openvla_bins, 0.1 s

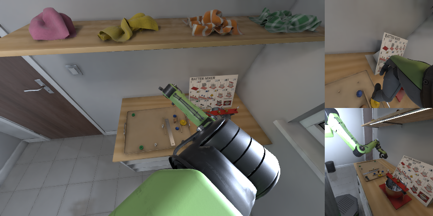R 109 -42 817, 0 60 80, 74 -54 41, 16, tips 17 25 106, 17 68 108, 6 44 74, -10 40 66. Base. Head -41 53. Camera 824, 0 -61 -80

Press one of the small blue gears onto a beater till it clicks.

128 130 131 128 128 128 42 128 128 128 128 128 128 128 128 128 128 128 128 128 128 128 128 128
